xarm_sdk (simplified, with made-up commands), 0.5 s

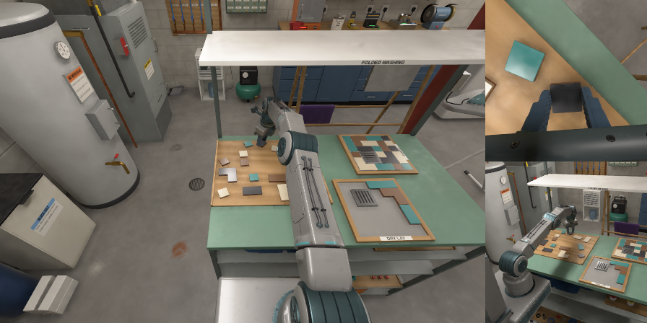R 806 69 27, 11 13 -99, 78 -62 0, 38. Base. Camera 4 151 717, 69 1 -72, 2 -100 0
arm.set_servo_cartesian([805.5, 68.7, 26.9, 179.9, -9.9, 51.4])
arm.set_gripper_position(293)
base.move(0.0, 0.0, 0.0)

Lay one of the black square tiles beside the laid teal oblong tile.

arm.set_servo_cartesian([800.0, 61.9, 47.1, 179.9, -9.9, 50.9])
arm.set_gripper_position(0)
base.move(0.2, 0.0, 0.0)
